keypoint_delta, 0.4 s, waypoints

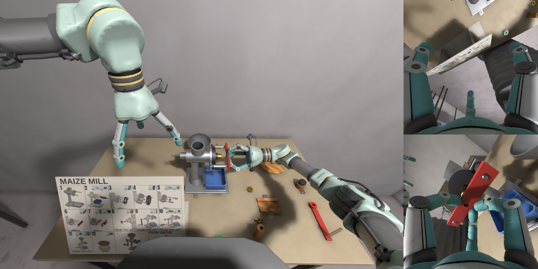R 111 507 441, -100 10 1, 10 100 0, 20, tips 0 -27 132, 10 10 130, -7 10 130. L -143 269 288, 0 100 0, 100 0 -1, 142, tips 0 82 147, 71 -41 147, -71 -41 147. Base. Camera 1468, 0 65 76, 100 0 0

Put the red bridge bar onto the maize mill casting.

R488500500502515501499484500t500520486i503486497m498483495 L500500500 B500500500
